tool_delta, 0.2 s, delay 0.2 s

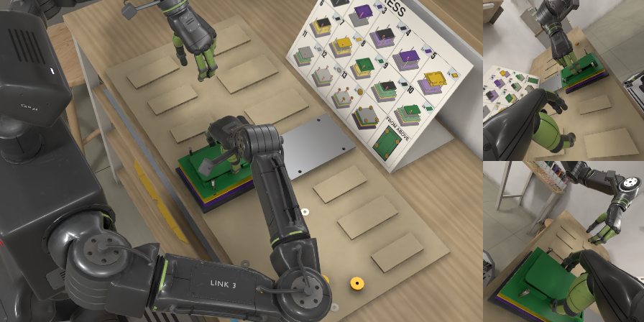R -40 1112 811, 0 99 13, -52 -12 85, 63, tips 15 8 124, 24 85 125, 6 85 125, -10 43 56, -22 42 51. L -113 1062 1018, 0 100 0, -73 1 69, 47, tips 15 -16 124, 23 -78 125, 6 -78 125, -10 -40 66, -22 -39 59. Base. Camera 1191, 0 81 58, 100 0 0

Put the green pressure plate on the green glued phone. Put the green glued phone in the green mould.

R497497504506497498484t501521498i500491500m500489498r500500500l500500500 L500500500500500500487t500494499i500503499m500503499r500500500l500500500 B500500500
